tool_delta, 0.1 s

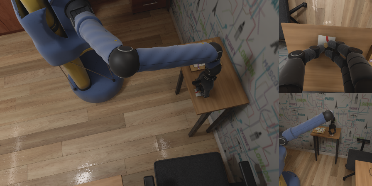R 312 1184 534, 0 100 0, -21 0 98, 4, tips 0 -15 177, 15 15 179, -15 9 178. Base. Camera 1994, -5 91 41, 100 5 0

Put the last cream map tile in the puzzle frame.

R499500500500500500496t500507498i500493498m500499498 B500500500
